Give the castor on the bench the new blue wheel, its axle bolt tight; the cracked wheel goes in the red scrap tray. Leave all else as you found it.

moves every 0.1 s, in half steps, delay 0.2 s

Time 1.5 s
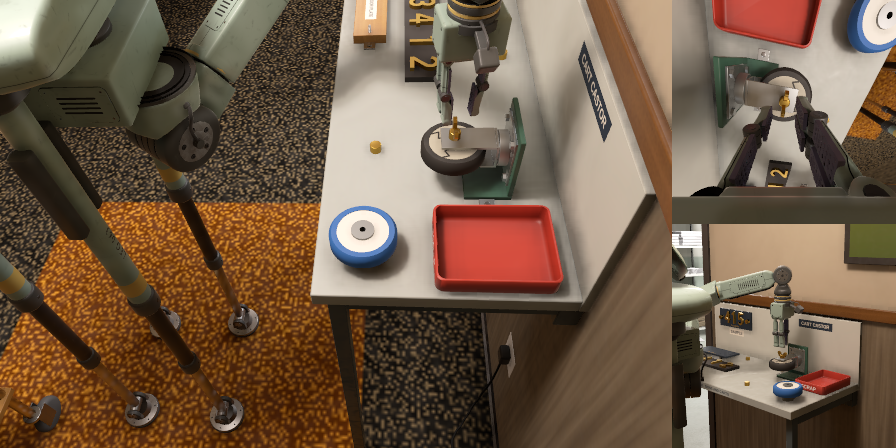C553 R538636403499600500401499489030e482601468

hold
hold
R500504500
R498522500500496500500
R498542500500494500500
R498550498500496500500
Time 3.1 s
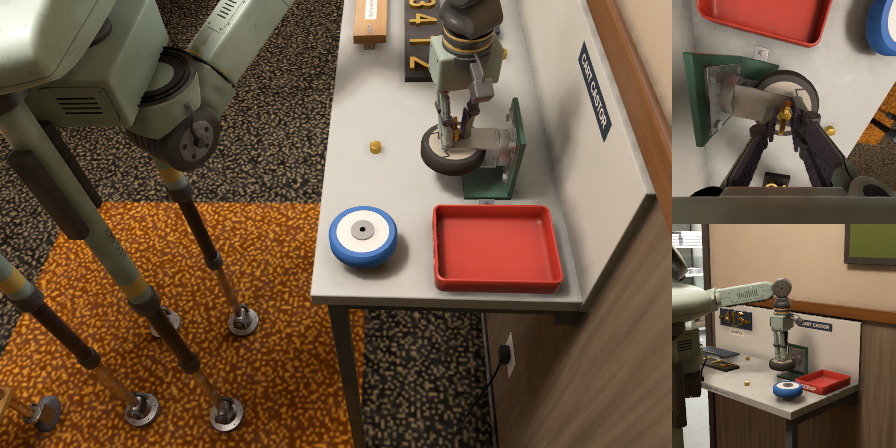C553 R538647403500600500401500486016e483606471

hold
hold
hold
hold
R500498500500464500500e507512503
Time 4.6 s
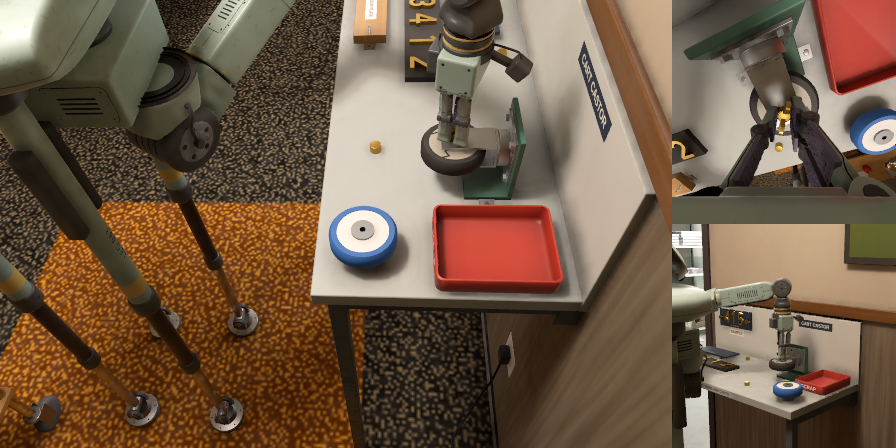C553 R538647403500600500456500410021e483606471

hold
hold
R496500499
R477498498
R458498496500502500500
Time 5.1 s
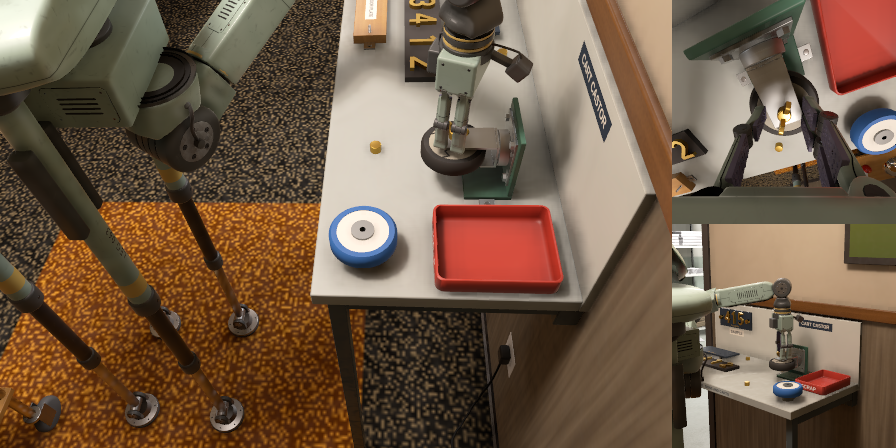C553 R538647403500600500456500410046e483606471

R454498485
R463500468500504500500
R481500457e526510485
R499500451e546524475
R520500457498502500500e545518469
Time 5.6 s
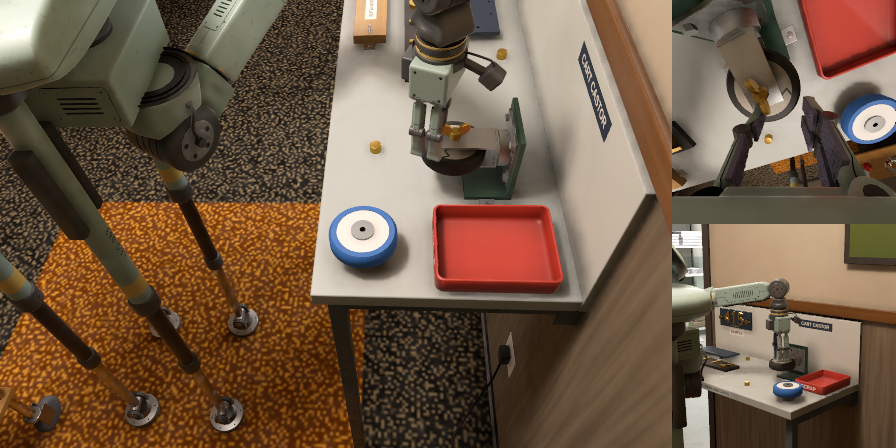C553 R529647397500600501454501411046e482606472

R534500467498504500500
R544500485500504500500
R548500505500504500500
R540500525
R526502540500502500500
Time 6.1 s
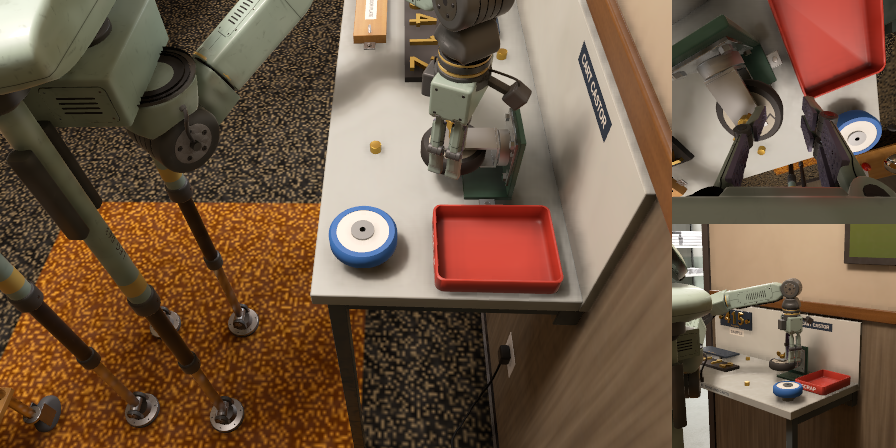C553 R539647391500600500451500413045e491608464

R507500547500504498500
R489500547
R470500536500502500500
R458500523502502500500
R452500505502504500500
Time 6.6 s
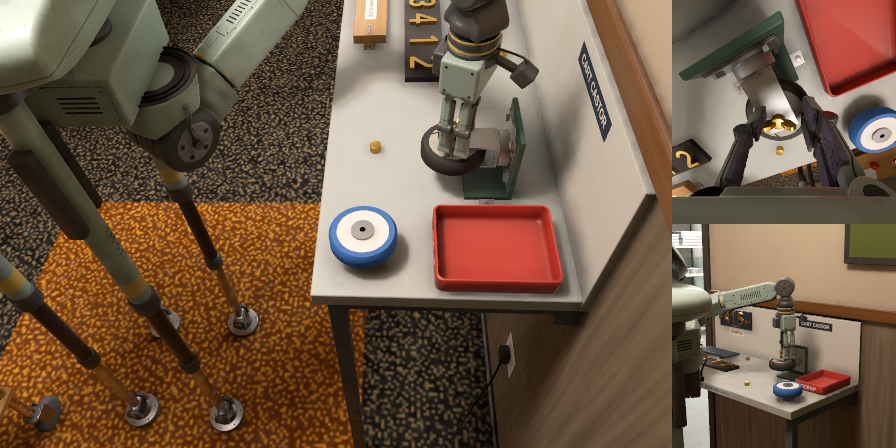C553 R537647402500600500449500414046e486611472

R453498487
R465498466500502502500
R483500454500502502500
R503500453498504502500
R522500457
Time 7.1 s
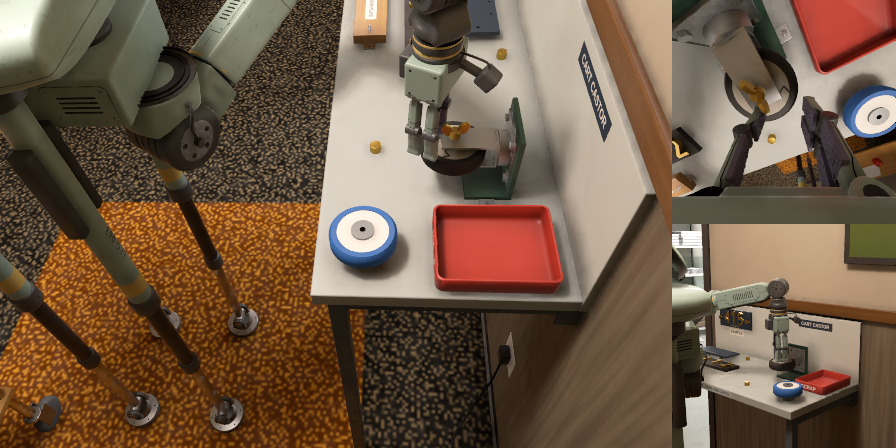C553 R528647397501600501447501415046e484609472

R537500470500502500500
R546500487500504500500
R547500509
R540500527500502498500
R523500542500504498500
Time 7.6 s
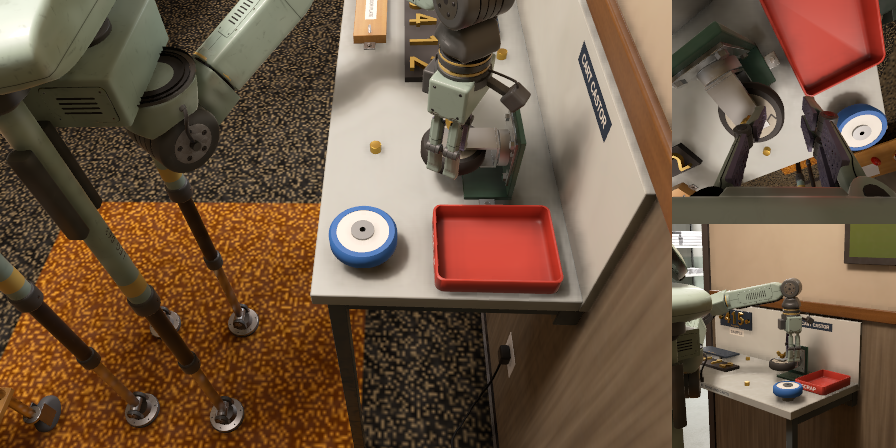C553 R538646392499600500445500417045e491609465

R503500548
R485500546500502500500
R468500537500502500500
R455500521500504500500
R450498506
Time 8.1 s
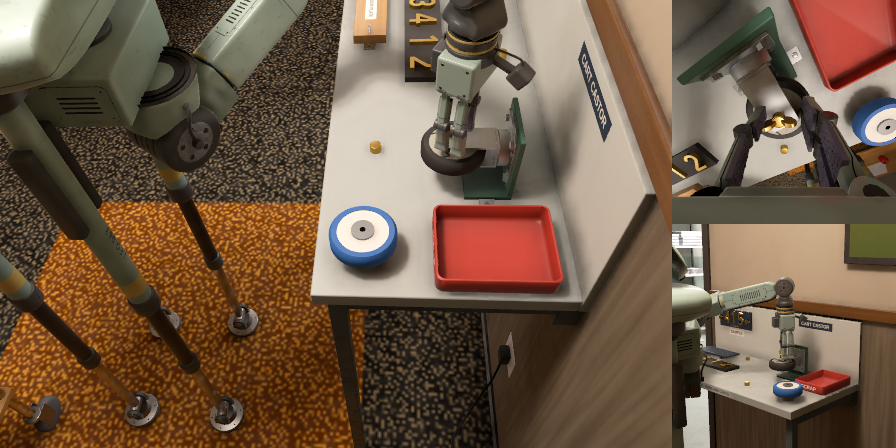C553 R537646402500600500443500418046e485611472

R458498482500502500500
R468500463500502502500
R485500454500504502500
R505500452
R524500459500502500500
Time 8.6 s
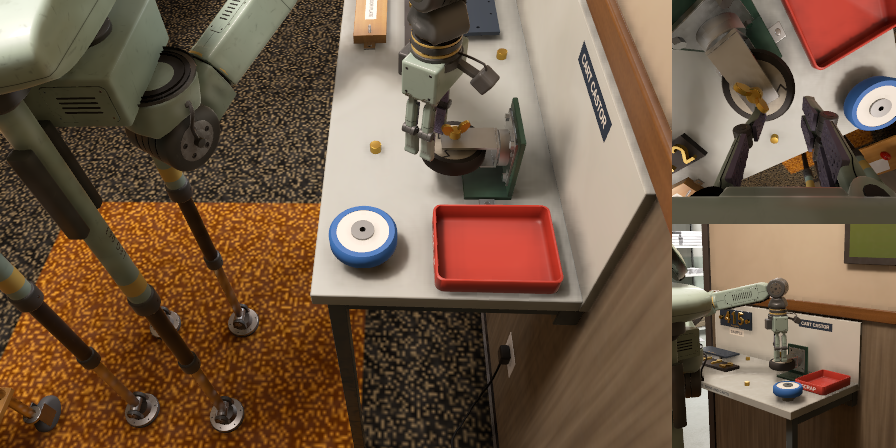C553 R528646395500600500440500420046e484609472

R539500472500504500500
R547498491
R545500512500502500500
R536500530500504498500
R523500542
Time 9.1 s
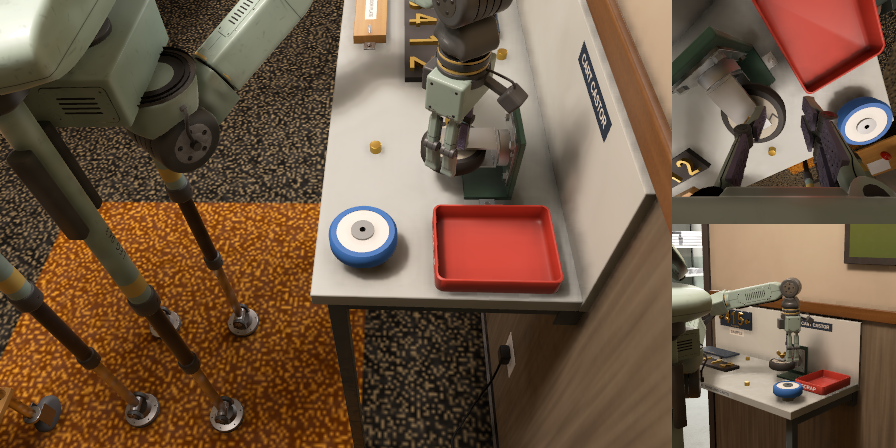C553 R537646392500600500438500421045e491609465

R504500550500502500500
R483500546500502500500
R464500534500504500500
R453500519
R453500499500502500500
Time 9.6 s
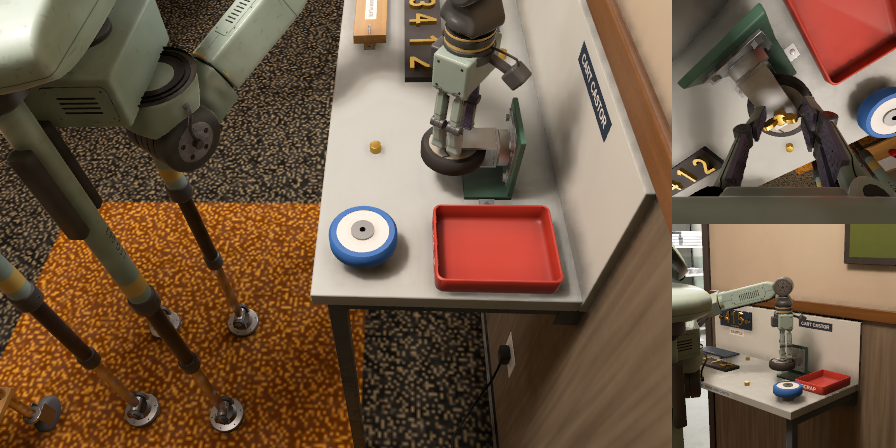C553 R536646403500600500436500423046e485611473

R457500480500502502500
R472498463500504502500
R486498452
R509500451500502500500
R527500460500502500500
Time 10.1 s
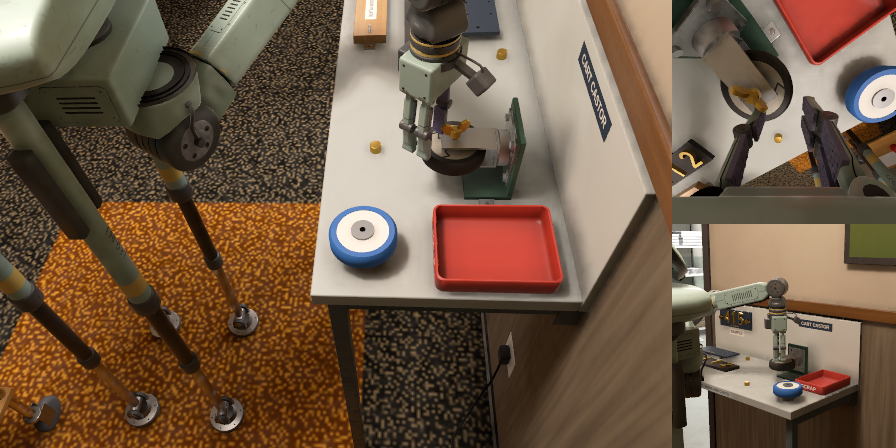C553 R527646397500600500434500425046e484609472

R540500476500504500500
R547500493
R545500514498504498500
R535502534
R519500545500502500500
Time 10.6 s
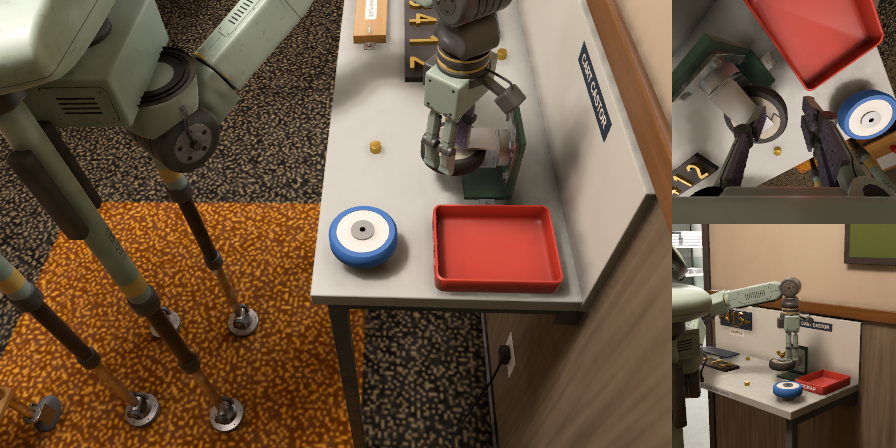C553 R537646392500600500432500427045e490609466

R499500549500504500500e473500528
R478500543
R464498534502502500500
R456498515502502500500
R459500500500502500500
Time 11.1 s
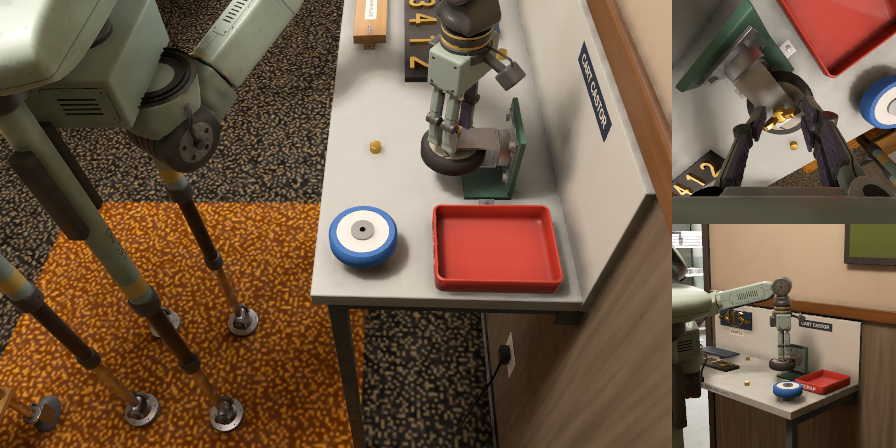C553 R534646404500600500430500429046e484610473

R507500495
R554500494
R546502495
R518502499
hold
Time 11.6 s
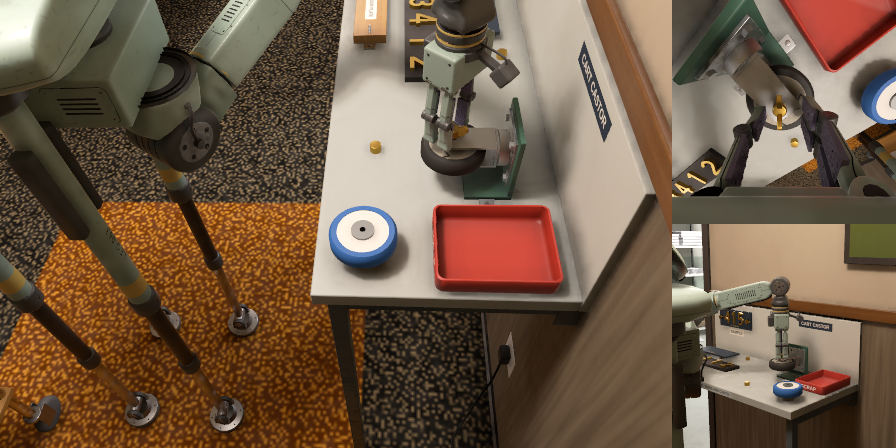C553 R538646403500600500429500429046e485610472

R500500500500500500460
R500500500500500500460
R500500500500500500460
R500500500500500500460
hold
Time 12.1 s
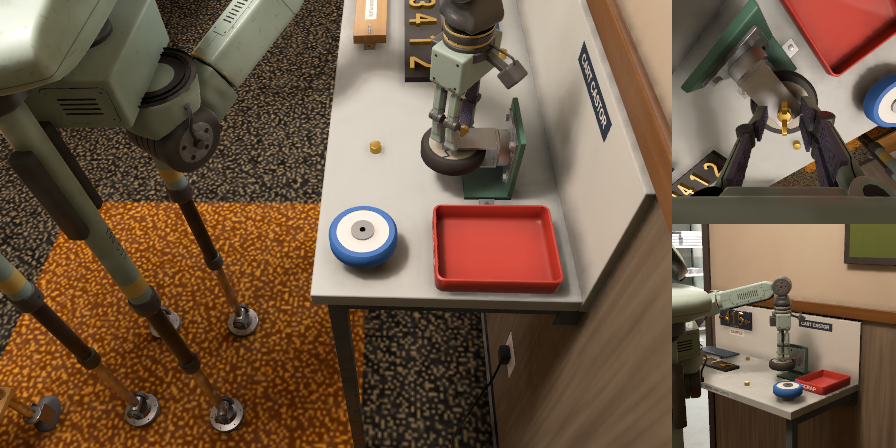C553 R538646403500600500429500429030e485610472

hold
hold
hold
hold
hold
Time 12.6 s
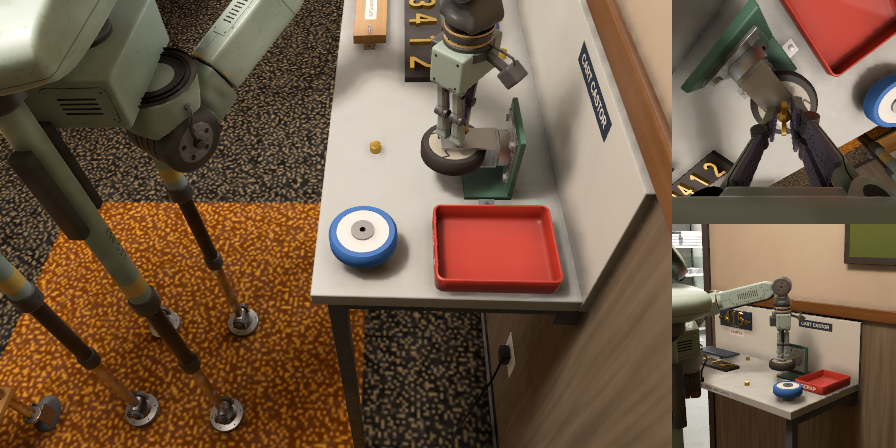C553 R538646403500600500429500429016e485610472

hold
R500496500
hold
R500496500
hold
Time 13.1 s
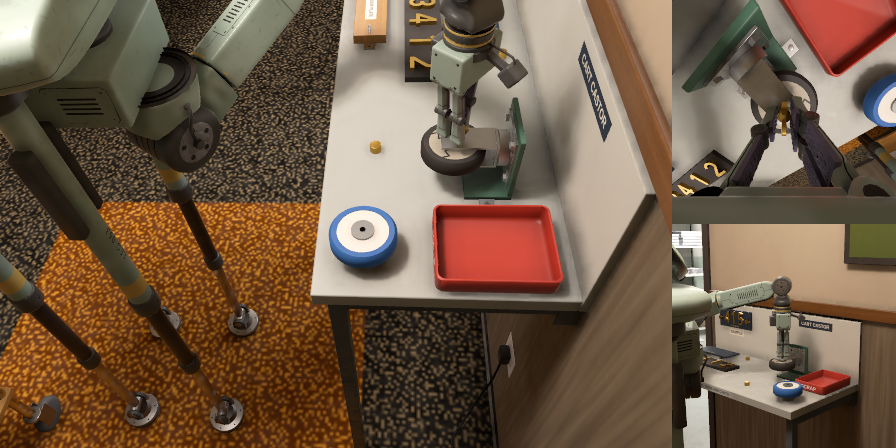C553 R538645403500600500429500429016e485610471

hold
hold
R500484500
R500464500
R500446500
R498436498
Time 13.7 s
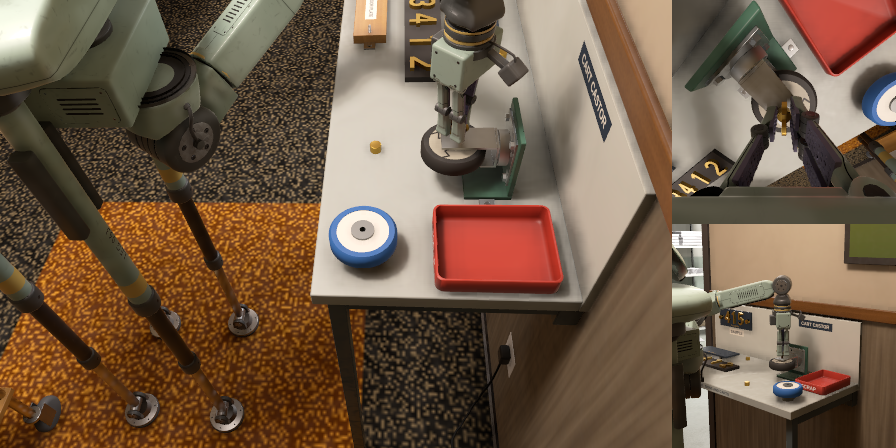C553 R538643403500600500429500429016e485608470

R490446492
R480460481
R462486463
R445510446
R432522436
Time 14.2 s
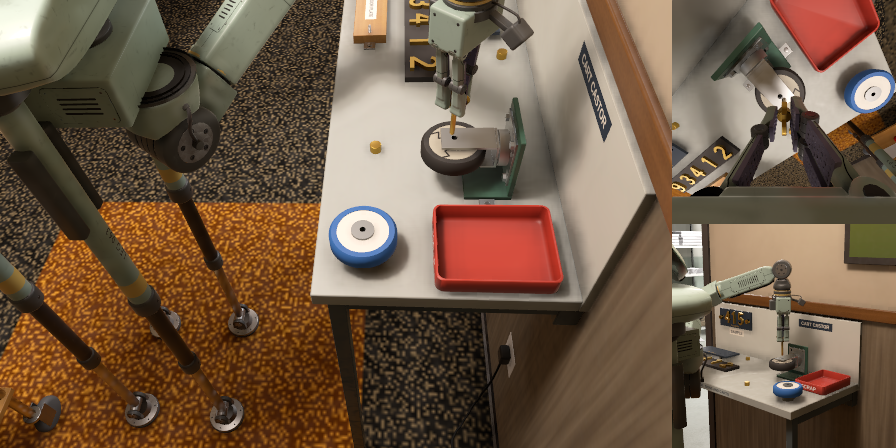C553 R535629400500600500429500429016e484602466

R425524431e516502487
R425522429e529514480
R425522427e525504473
R427522431e530506468
R433520438e536512464
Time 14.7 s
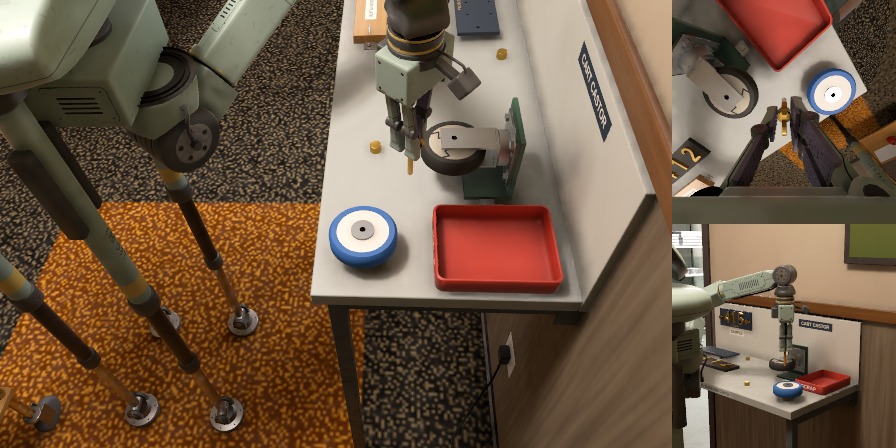C553 R516635381500600500429501429016e488601462

R450518453e527506470
R467510468
R482504483
hold
hold
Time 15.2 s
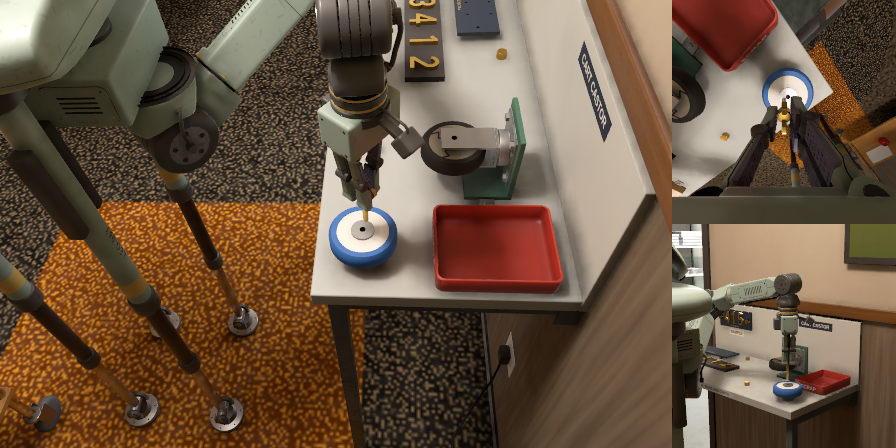C553 R502639368500600500429500429016e494602455

hold
hold
R500506500
R500514500
R500520500
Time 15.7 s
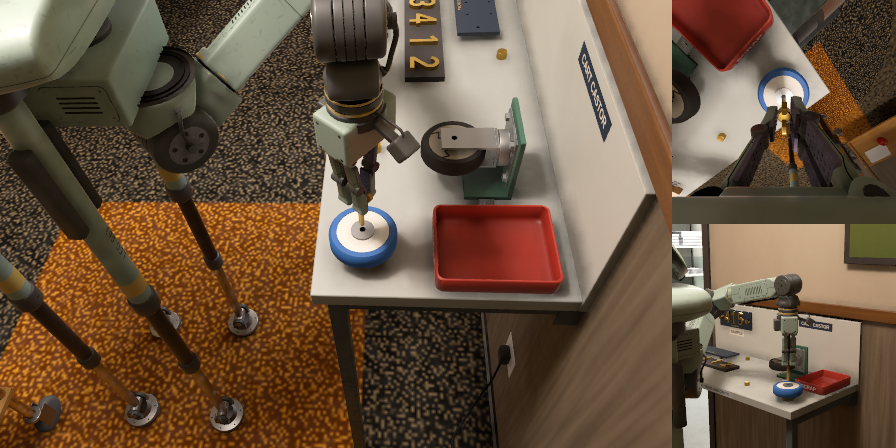C553 R502640368500600500429500429016e494602455

R500524500
R500532500
R500538500
R500534500
R500522500
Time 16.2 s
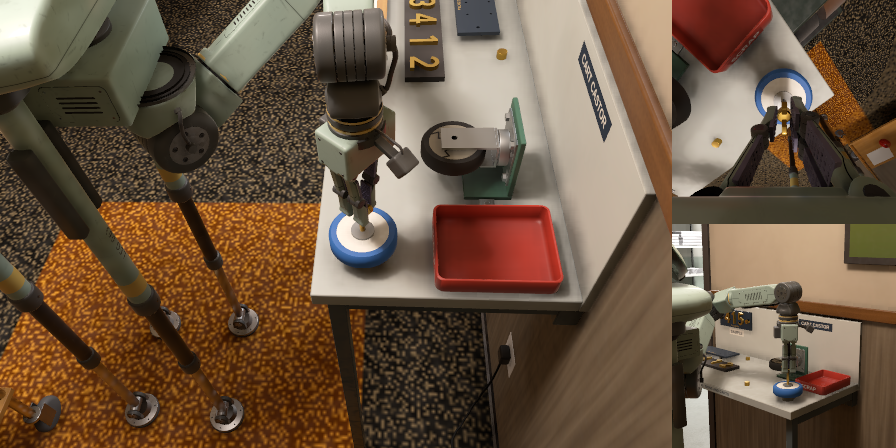C553 R502648368500600500429500429016e495605456

R500510500
hold
hold
hold
R498500498500502500510
hold
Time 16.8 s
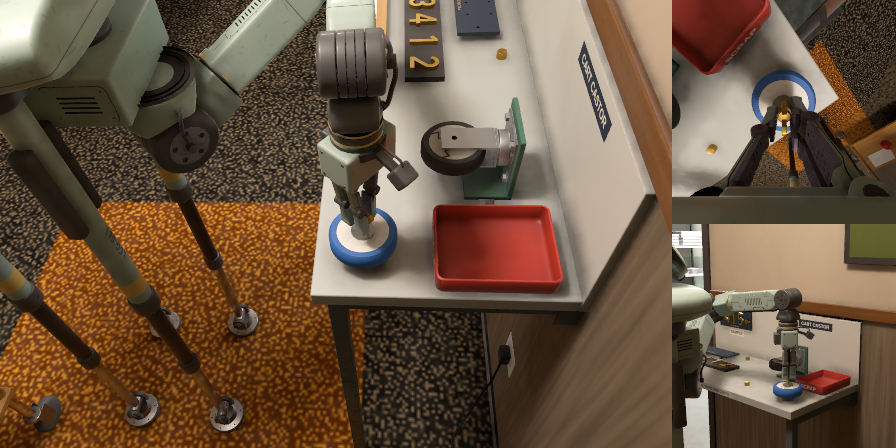C553 R502651368500600500429500429016e495606457

R500500500500500500500
hold
R500486500500500500540
R500462500500500500540
R505452503500498498540
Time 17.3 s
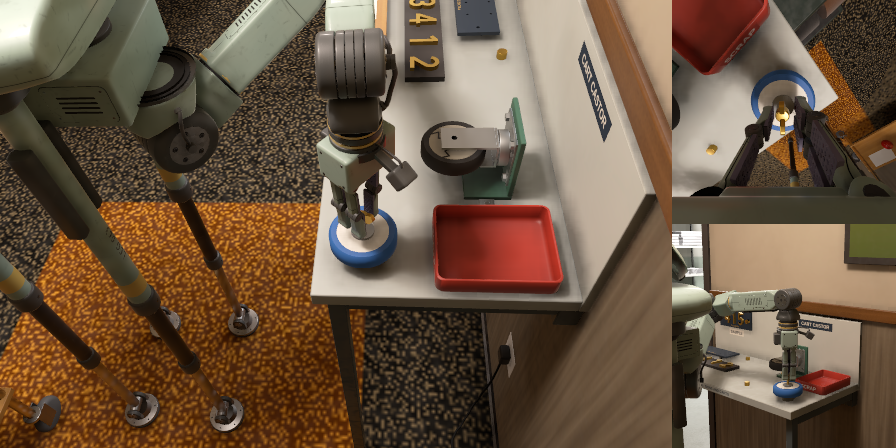C553 R501649368500600500429500430032e495606456

R511456512499492496540
R523472526496486493540
R539494541493478487540
R547510552493472483540
R550512555492468481540
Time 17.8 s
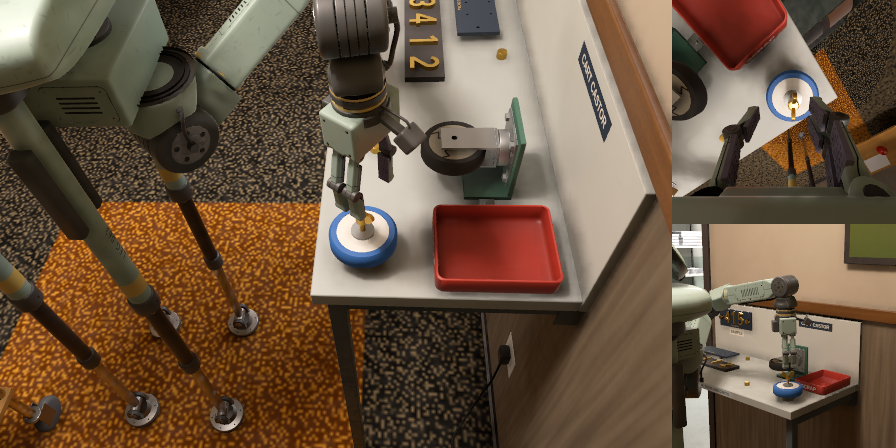C553 R507641373506600497437502422071e490603461

R552512557492468481534
R552512555490468482500
R552512557490468482500
R552512559492468479500e462524544
R550512557492468479500e463522538
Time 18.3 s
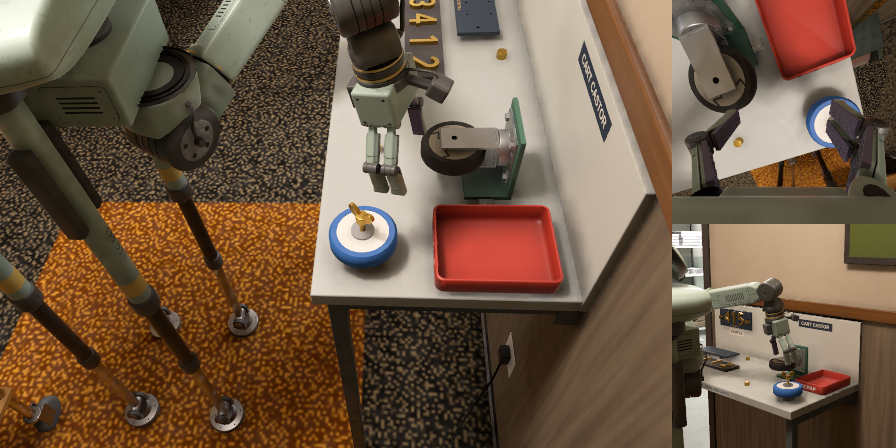C553 R522645391527596494467503406114e478607476

R549510554492470481500
R541508545493476485500
R531506533496482489500
R518504521498488492500
hold
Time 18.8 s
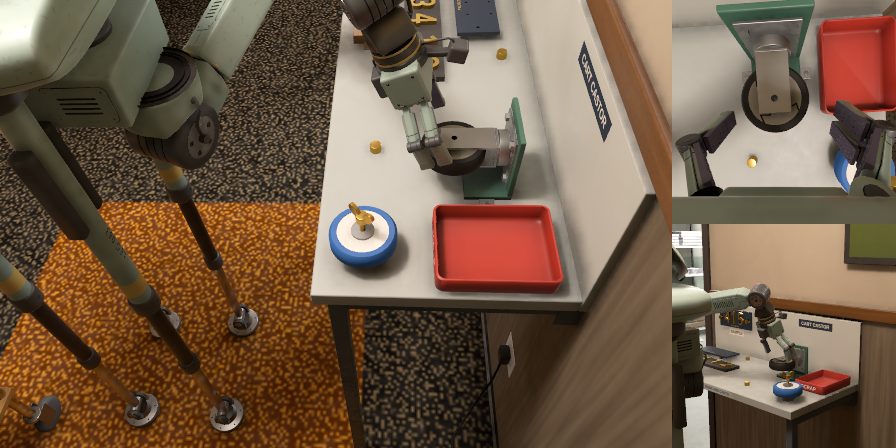C553 R533647402541591496489500401114e470612484

hold
hold
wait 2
R506516499
R512530500500498500500
R516536499
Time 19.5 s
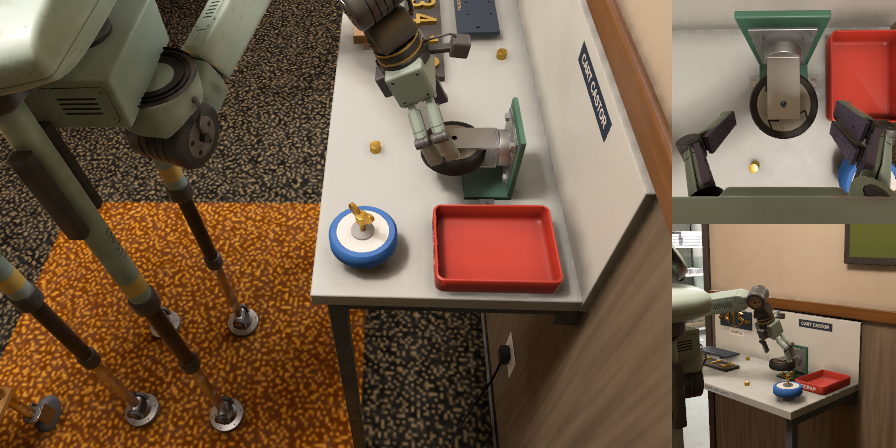C553 R534649403542590497491500400114e470612485

R516536499
R512530498
R510522498
hold
R502502500
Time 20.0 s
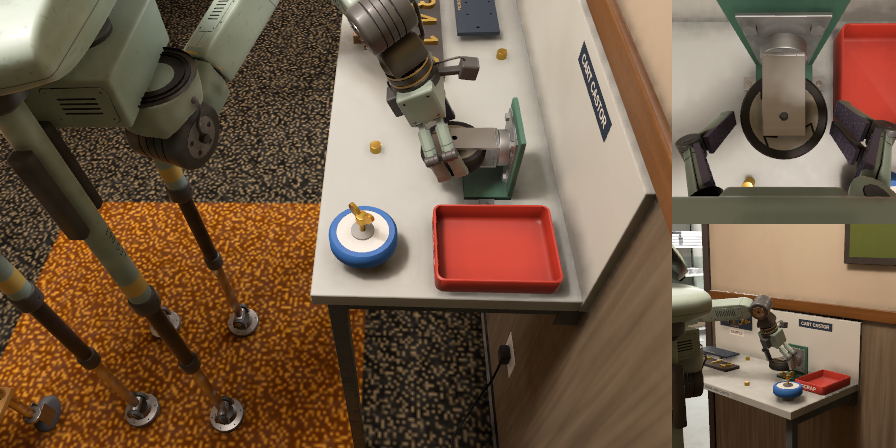C553 R538657403542591497492500400114e472615485

hold
R500500500500500500466
hold
hold
hold
hold
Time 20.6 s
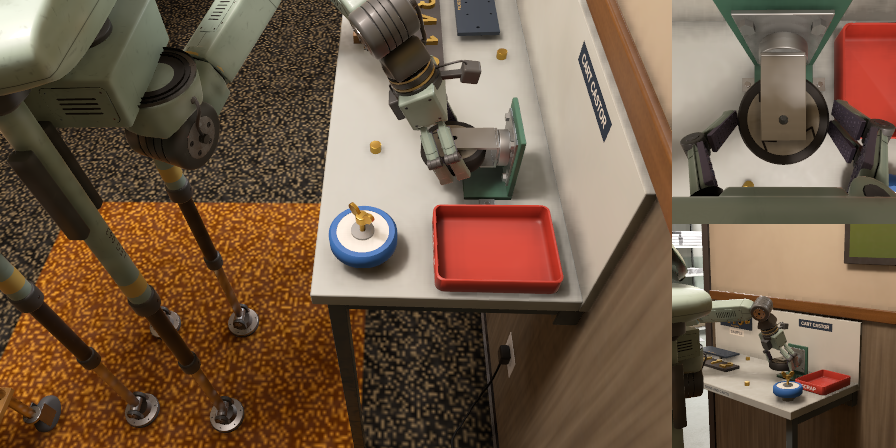C553 R538658403542590497492500400103e472616485

hold
hold
hold
hold
hold
